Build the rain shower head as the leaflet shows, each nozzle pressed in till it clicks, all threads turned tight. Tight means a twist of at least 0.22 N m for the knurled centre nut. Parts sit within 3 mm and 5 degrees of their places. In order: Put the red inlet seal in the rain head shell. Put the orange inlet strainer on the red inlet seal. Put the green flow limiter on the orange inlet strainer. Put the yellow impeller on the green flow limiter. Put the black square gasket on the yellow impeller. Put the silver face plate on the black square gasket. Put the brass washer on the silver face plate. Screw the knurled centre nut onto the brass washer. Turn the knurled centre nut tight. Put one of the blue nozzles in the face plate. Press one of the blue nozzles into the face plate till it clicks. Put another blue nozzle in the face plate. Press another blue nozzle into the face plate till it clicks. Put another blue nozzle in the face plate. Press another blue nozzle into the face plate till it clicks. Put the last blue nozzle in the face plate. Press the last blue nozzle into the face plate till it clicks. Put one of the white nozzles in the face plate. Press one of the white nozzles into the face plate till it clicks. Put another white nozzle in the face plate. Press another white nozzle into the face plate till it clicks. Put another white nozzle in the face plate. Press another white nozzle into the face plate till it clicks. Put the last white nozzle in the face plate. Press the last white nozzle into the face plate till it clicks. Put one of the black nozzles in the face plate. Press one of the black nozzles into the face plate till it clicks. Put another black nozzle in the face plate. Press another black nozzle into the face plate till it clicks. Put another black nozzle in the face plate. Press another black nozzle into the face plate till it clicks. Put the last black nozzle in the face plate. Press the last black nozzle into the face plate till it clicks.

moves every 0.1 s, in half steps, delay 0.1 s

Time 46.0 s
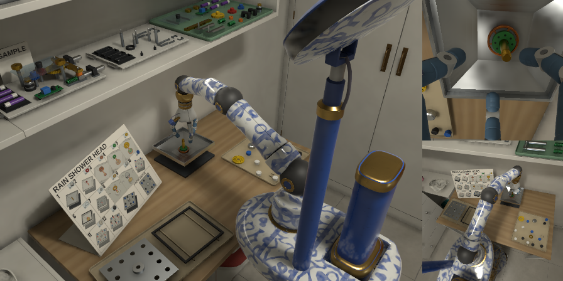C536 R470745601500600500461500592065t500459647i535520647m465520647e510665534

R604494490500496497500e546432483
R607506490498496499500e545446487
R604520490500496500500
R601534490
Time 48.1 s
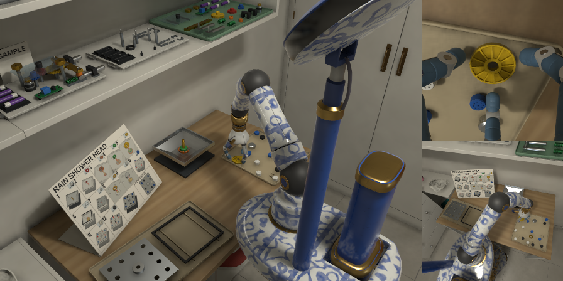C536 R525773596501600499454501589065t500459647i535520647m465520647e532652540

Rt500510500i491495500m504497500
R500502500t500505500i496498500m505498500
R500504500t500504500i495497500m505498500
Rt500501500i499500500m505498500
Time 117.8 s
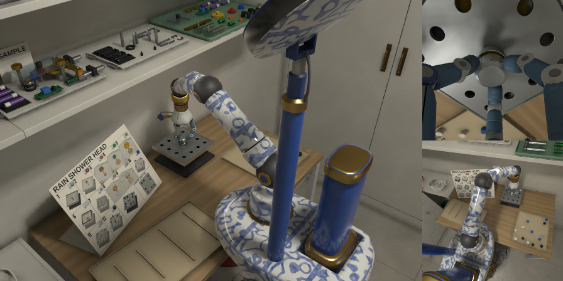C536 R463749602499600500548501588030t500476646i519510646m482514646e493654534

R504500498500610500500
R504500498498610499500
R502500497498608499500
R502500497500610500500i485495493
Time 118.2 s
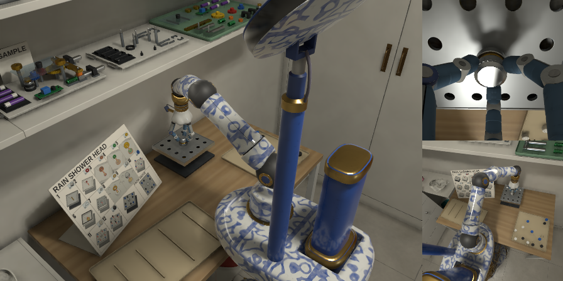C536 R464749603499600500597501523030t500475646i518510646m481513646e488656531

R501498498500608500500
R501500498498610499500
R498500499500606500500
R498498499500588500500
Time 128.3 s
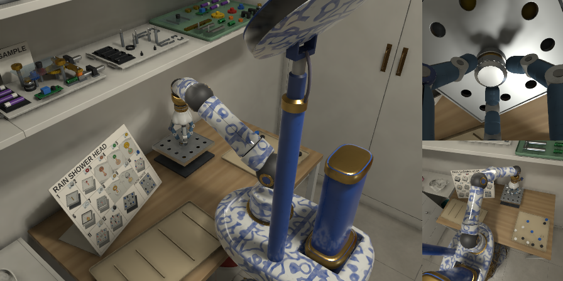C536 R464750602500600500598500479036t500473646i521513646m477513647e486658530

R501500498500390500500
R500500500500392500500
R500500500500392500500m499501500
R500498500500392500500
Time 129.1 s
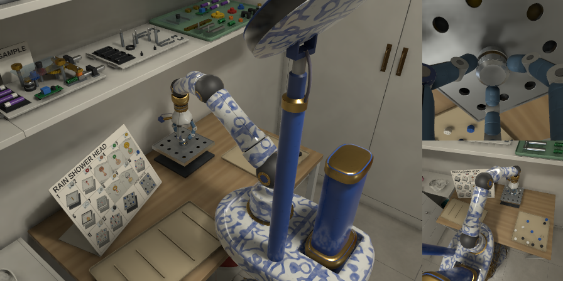C536 R464750602500600500514500599038t500473646i522513646m476514647e494653535

R500498500500392500500
R500500500500392500500
R501500498500392500500i500499500
R501500498500392500500
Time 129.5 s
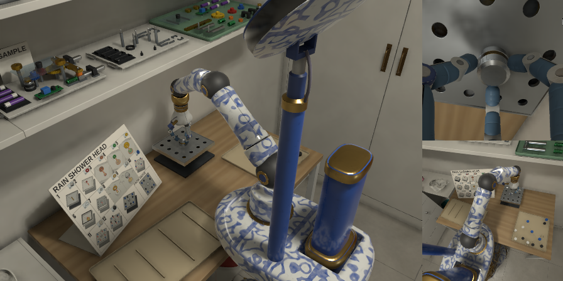C536 R464750602500600500437500578038t500473646i523514646m476514647e500651538

R500498500500392500500
R500498500500392500500
R500500500500392500500
R500500500500392500500t500499500
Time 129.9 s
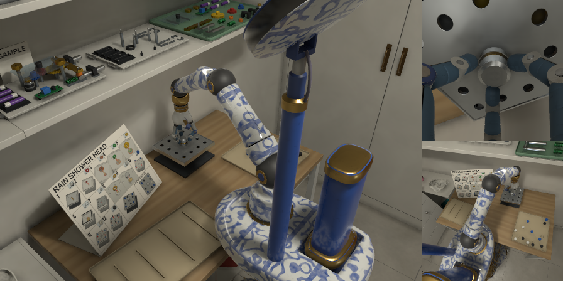C536 R464750602500600500400500507038t500473646i523513646m476514647e505651541

R500500500500392500500i501501501
R501500498500392500500
R501500498500392500500
R500498500500392500500
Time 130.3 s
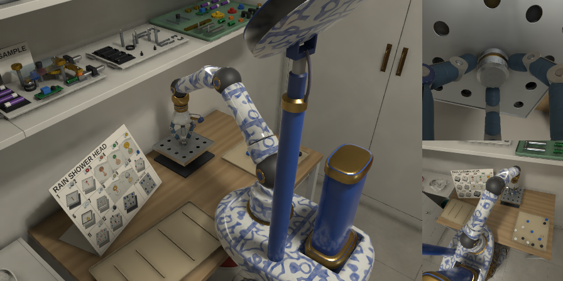C536 R464750602500600500427500432040t500472646i524514647m476514647e510651545

R500498500500392500500
R500500500500396500500
R500500500500412500500e512504507
R500500500500436500500t500502500i497498500m503498500
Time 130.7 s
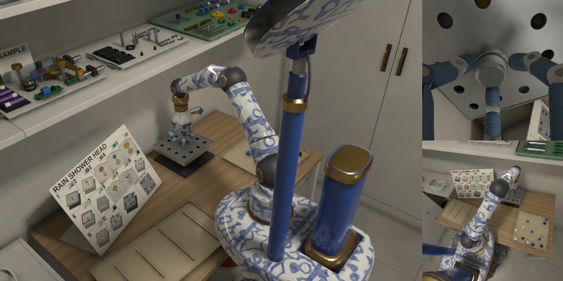C536 R464750602501600500499500400040t500472646i524514647m476514647e514653548

R498500499500468500500t500505500i495497500m504497500
R502500501502500501500m504497500
R503500500500530500500t500499500i495497500m502499500
R501500498500554500500t500503498i495497497m506496497
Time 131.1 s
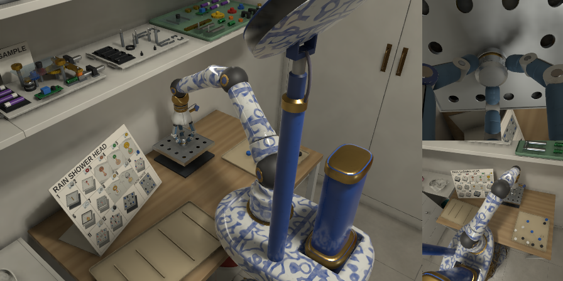C536 R464750602500600500526500403034t500475647i521512647m478513647e515653549

R500500500500580500500t500508497i491495495m511493495
R499500502500600500500t500510496i490495494m512491494
R500498503500608500500i490495495m512491494
R502498501500608500500t500510496i488494494m513489493
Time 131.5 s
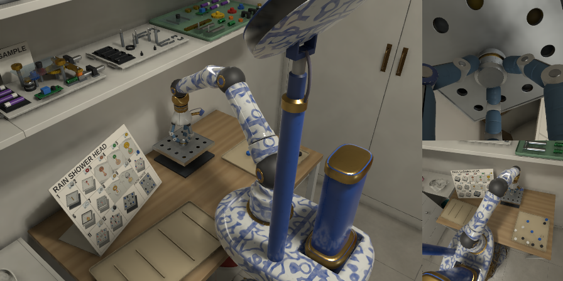C536 R464750602500600500470500405031t500476646i519510646m479513646e512652547

R502498501500610500500t500511496i486493493m515488492
R502498501500610500500i485493493m515487492
R502498501500610500500
R503498502498608499500
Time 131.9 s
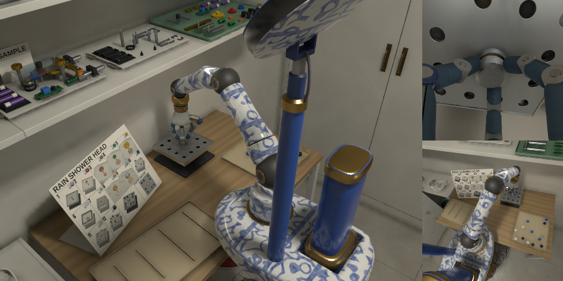C536 R464750602500600500409500457030t500477646i519511646m480514646e507651543

R503498502498608499500
R503498502500606500500
R503498502500588500500
R504498501500564500500
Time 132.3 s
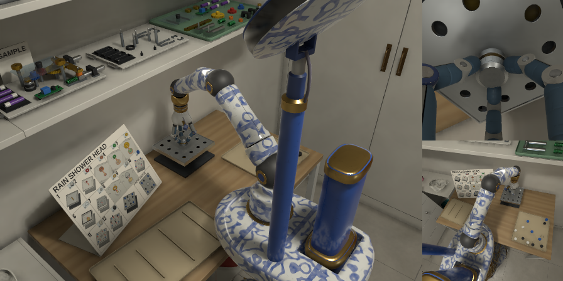C536 R463750602500600500407500536030t500477646i519511646m480514646e502651540

R504498501500536500500
hold
R506498502498502499500i484494493m514486492
hold
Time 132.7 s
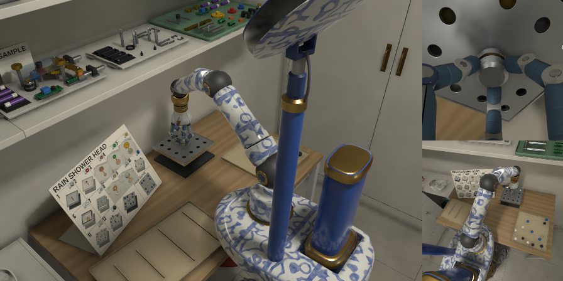C536 R463750602499600500422500563030t500477646i519511646m480514646e501651539

hold
R504498501501518498500t500514494i480491490m518484489
R504498501501538498500t500524488i469484479m530478478
R504498501500546500500t500529483i463481471m536474470
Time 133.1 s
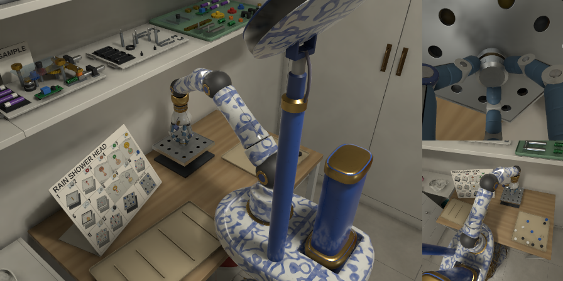C536 R463750602500600499426500568030t500477646i519511646m480513646e500652539

R506498502500546500500t500530482m536474469
R507496501500544500500i463481471
R506496499500546500500
R506496499500546500500
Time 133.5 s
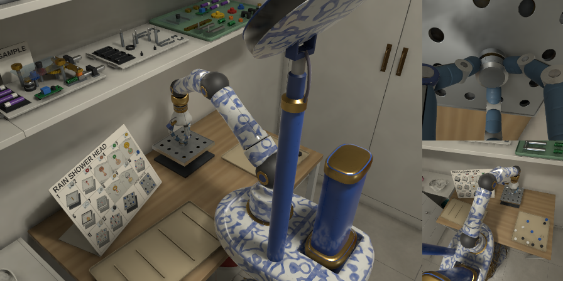C536 R463750602500600500453500589028t500478645i518510646m481513646e498652538

R506496499498546499500
R506496499498546499500
R506496499500546500500
R506496499500546500500
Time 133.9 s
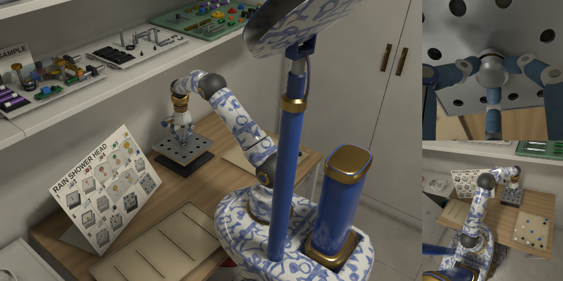C536 R463751602500600500487500599028t500478645i518510646m481513646e496653536

R506496499500546500500i462483471
R506496499498544499500
R506494499498546499500
R506494499500546500500
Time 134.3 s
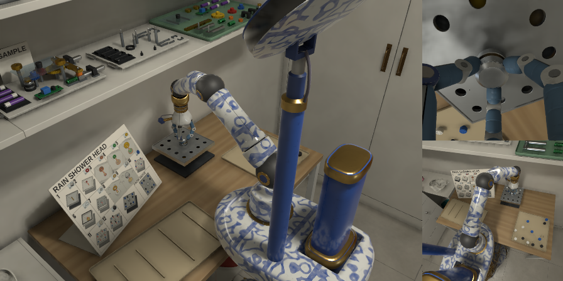C536 R463751602500600500521500598028t500478645i518510646m481513646e494653535

R506496499500546500500
R506496499500546500500
R504494498500544500500
R504494498498544499500
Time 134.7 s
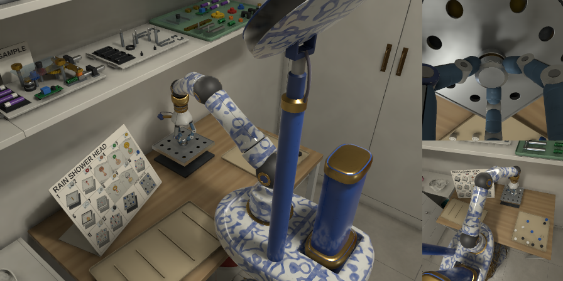C536 R463751602500600500554500584028t500478645i518510646m481513646e492654534

R504496498498546499500e487506490
R504494498500546500500t501529482i462484471m534473470
R504494498500546500500
R504494498500548500500
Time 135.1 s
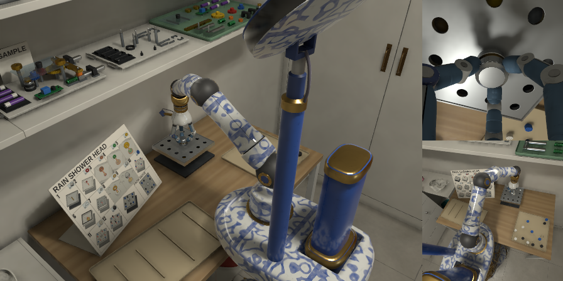C536 R463751602500600500579500562028t500478645i519510646m482513646e490655532

R504494498500546500500
R504494498500534500500
R501498498500492500500t501530482i460487471m531472470
R500498500t501530482i459489471m530471471
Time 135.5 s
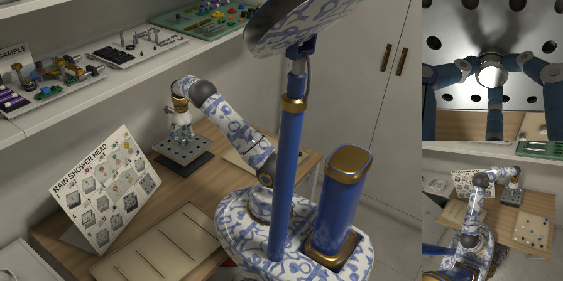C536 R464751602500600500594500535028t500477645i520507645m484514645e488656531

hold
R501498498500502500500
hold
R501498498500504500500
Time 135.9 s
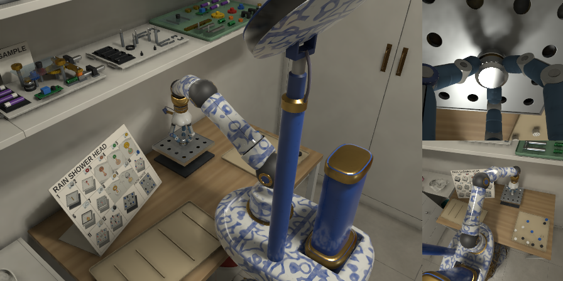C536 R464751602500600500590500543028t500477645i519509645m482513645e489656532

R501498498500510500500
R501498498500518500500
Rt501530482m531471470
R501498498500506500500
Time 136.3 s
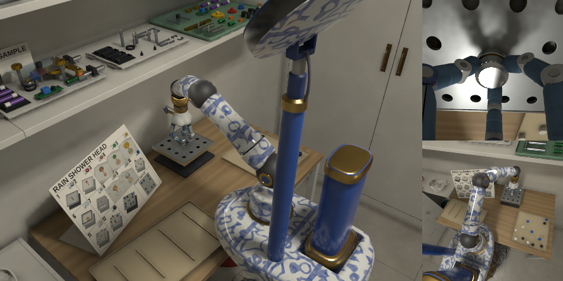C536 R464751602500600500593500536028t500477645i519509645m483513645e488656531

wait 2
R501496498t501516493i478491489m519485488
Rt500499500i499500500m501500500
Ri500501500m499500500
R500496500t500499500i500502500m498500500
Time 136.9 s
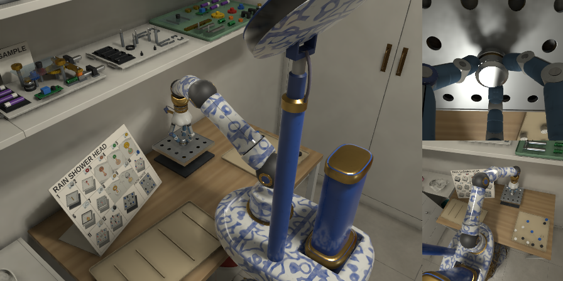C536 R464751602500600500593500536031t500475646i522508646m483515646e488656531

Rt500499500m498499500
R500496500t500498499i500502499m498500499
R500486500t500498499i501502499m497500499
R504474501t500501501i499502500m498497501
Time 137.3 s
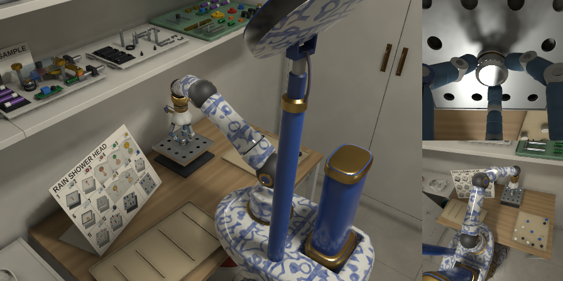C536 R464750602500600500594500535035t500473645i523511646m480515646e488656531

R526466500500502500500t500504500i492498498m504494499
R550460501500504500500t500516494i478489490m520486490
R576470503500508500500t500500501i500501501m500500501
R595488505500512500500t500497502
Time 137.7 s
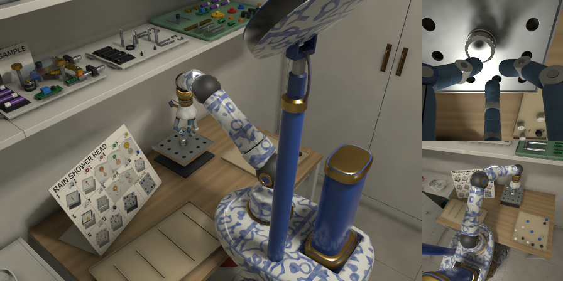C536 R471742602500600501594500533012t500482643i510506641m489506641e491651529

R603502504500512500500
R603508504498510499500t500498501
R603514504498510499500
R603518504500510500500
